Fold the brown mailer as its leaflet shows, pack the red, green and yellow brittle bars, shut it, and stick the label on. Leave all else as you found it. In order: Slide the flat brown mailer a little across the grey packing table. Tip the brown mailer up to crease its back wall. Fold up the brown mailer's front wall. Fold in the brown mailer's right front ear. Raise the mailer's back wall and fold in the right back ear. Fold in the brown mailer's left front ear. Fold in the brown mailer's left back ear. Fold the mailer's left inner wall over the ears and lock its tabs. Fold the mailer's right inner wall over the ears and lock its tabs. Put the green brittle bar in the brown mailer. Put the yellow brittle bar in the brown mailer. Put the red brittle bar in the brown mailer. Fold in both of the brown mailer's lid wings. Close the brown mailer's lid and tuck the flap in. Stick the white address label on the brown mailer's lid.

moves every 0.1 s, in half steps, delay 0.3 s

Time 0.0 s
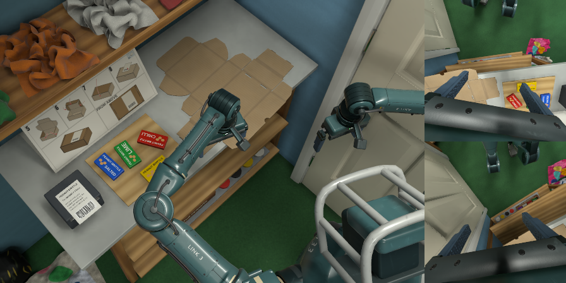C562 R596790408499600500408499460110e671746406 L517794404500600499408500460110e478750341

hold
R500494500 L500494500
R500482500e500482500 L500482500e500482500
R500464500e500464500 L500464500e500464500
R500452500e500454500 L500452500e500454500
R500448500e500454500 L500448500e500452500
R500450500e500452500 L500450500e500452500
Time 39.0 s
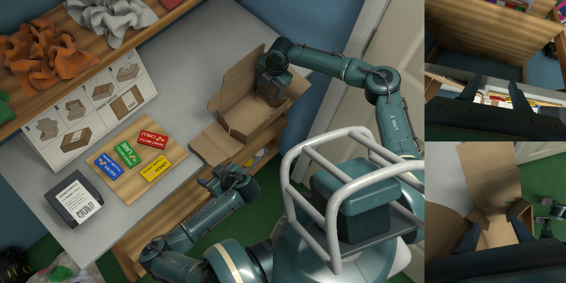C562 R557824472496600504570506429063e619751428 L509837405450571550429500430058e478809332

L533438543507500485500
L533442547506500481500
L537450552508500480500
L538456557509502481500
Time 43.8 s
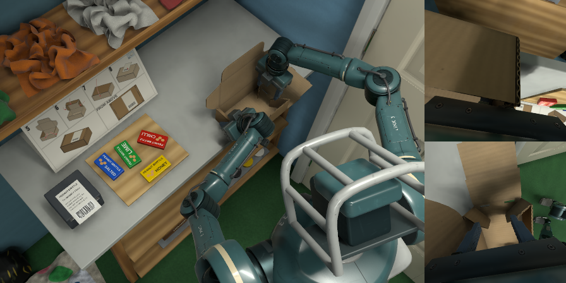C562 R557824472496600504570506429063e619751428 L522835447456577546428500430010e504797360

L493514500
R507520500499500498467 L493502500
R516512506 L493498500
R526504513500500500496 L491498501502496503495
R533494516500506503500
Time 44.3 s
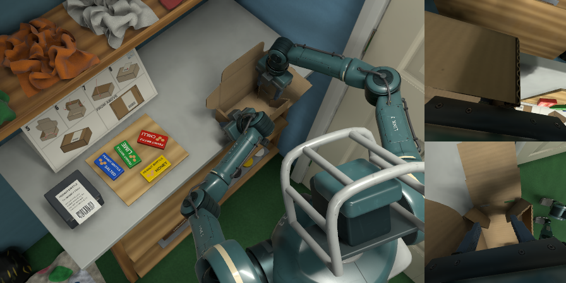C562 R557824472496600504570506429063e619751428 L522836447456577546428500430010e504797361

R534484513499514508500
R539476507497530517500e563482495 L493502500e504498499
R536468502498544526500 L498502501e497494502
R536468499499552530500 L496498498502500499500
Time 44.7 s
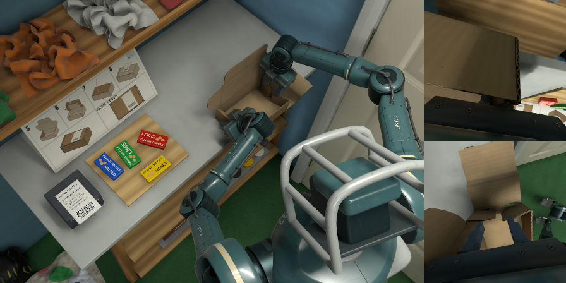C562 R561822474494600504568507427058e625750428 L522835447455576547428500431010e503798360

R532476497498552531500 L489494495502502499500
R523488491498558531500 L470492499500508500500
R511500485498566531500 L452496505500514500500
R506510481500570532500e557500477 L436498511502518499500
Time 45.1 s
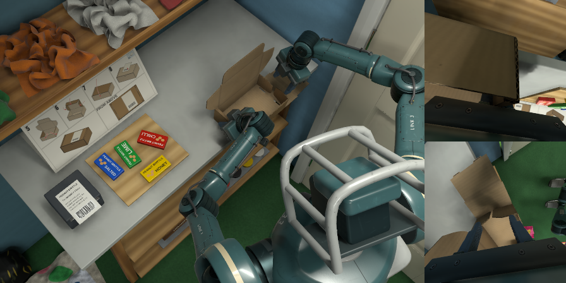C562 R569816475478597508539516409058e642748425 L520835447455577545429500430009e501797360

R504514478500570532500 L435498512502520499500
R505512472500572532500 L435498512500520500500
R505514465500572532500e546538475 L436498513500520500500e451486479
R502518462502572530500e540564474 L438500512500520500500e452484477
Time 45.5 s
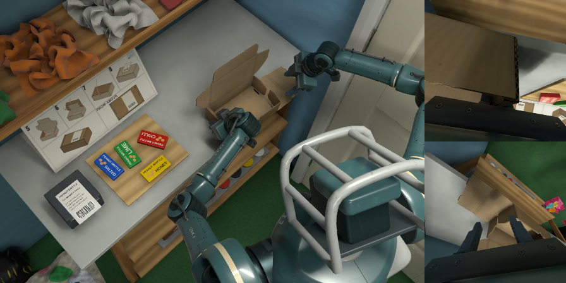C562 R572816472463590522489520403058e655748420 L509834448460577550422500437009e490798356

R505520465505570528500e525562480 L440500513502520499500e458486478
R509532461507566527500 L442502512502518499500e462490481
R520546459507560524500 L445502512501516502500
R540562470506548523500 L466506507500510500500
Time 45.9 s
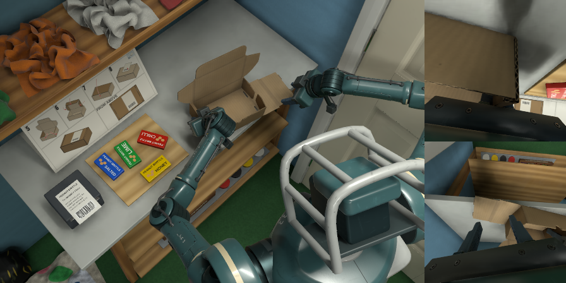C562 R573819465461581544439513422058e663758415 L496834450468577555414500450009e481795352

R554572484505538521500 L485506503
R543552494504522512500 L498506501500502500500
R519522499
R501502502501502502500
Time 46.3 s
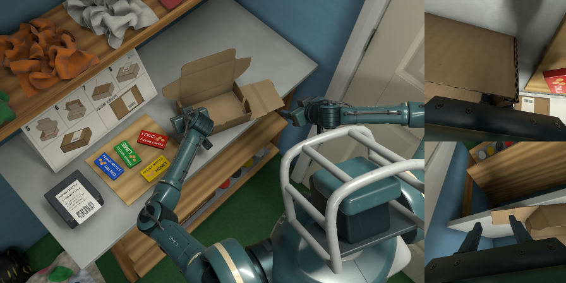C562 R579830457469573561412503452058e667767411 L487835452473577558409500458009e476794350

L499502498
R500500500
R498502501
R494518516 L502502496
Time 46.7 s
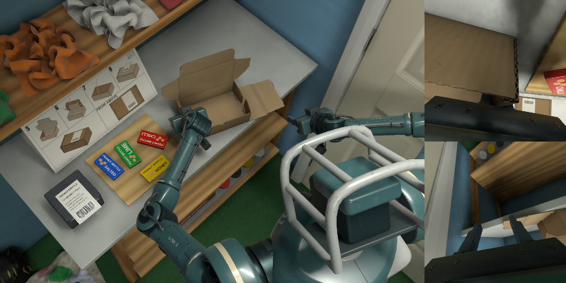C562 R583834457470570565409500459058e668768410 L487835453474577558409500459009e476794350

R487536534 L504502492498500501500
R483546542 L505504489496500501500
R484546543 L505504489
R484538540e466514517 L503502493
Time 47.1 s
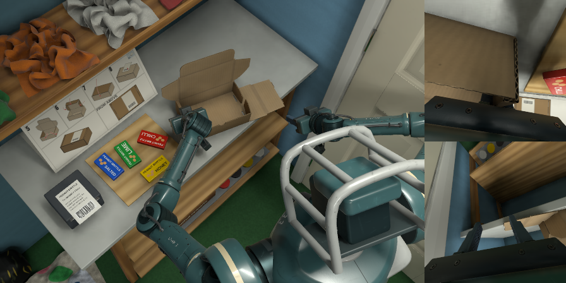C562 R581838460471571565409500459058e666770411 L487835452474577558409500459009e476794349

R487526536 L500500497500500500500
R489488522
R493450507
R488428496500502500500
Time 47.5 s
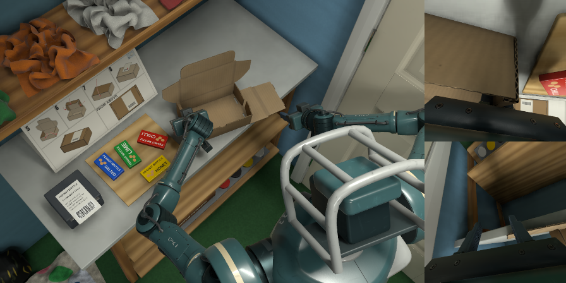C562 R578846469470571564409500459058e659774414 L488835450474578557409499459009e476794349

R481428491
R471432486498500501500
R464432487495500503500 L503500500
R455438485491500509500e484474516
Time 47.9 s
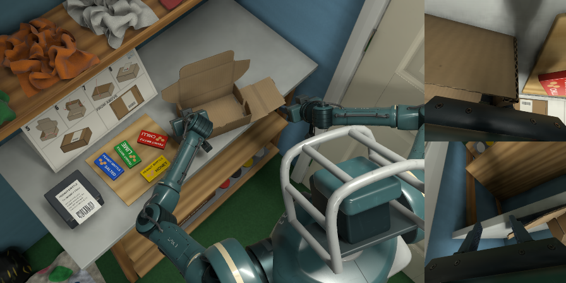C562 R576834469471571565409500459058e660769415 L488835450473578556409499458009e476794349

R451442486488498511500
R447446484486498512500
R445448485486500512500
R439454487486500512500
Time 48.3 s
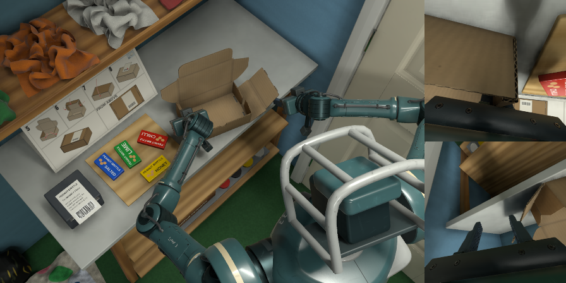C562 R567821466467573560409493459058e657764418 L488836450474578556410500457009e476794349

R441466490490500510500
R443476496494500509500
R447486498496500508500
R449500497495500511500
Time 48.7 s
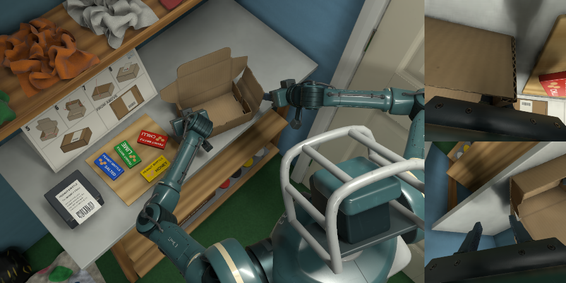C562 R557812463462575554410483459058e653763420 L488835450474579556409500457010e476794349

R448514495493500515500e469514508
R453528499492500516500e473518504 L500500500500502503495
R457532506493500515500e475520503 L500500500501502502495
R457536508495500511500 L503500500501502502495
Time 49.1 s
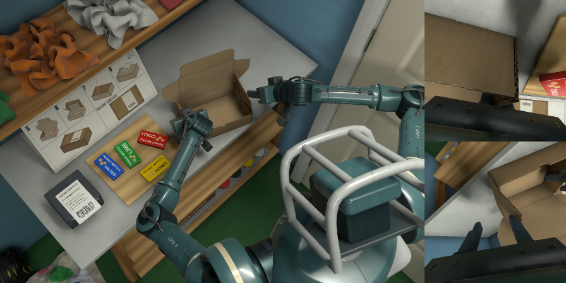C562 R544811462456574550412475460058e643764424 L488836450474579556409500458009e476794349

R460536509499500506500
R466540511
R477542516500502500497
R485536518504502492500
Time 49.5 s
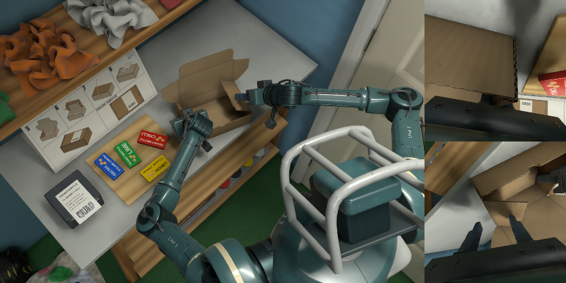C562 R535818463450572548414466461058e637769424 L488836450473579555409499458009e476794349

R493524515507500483493
R498518511511500478500
R498516511511500478492
R499518513510500476500
